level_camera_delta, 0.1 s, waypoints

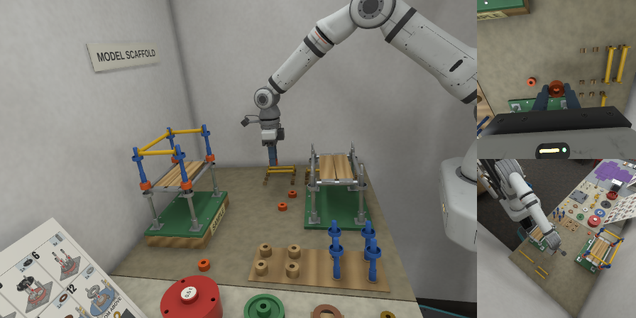R 73 375 942, 0 100 0, 24 0 97, 30. Base. Camera 1317, -5 35 94, 99 14 0

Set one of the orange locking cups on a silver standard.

R547438491500501500470 B501500500
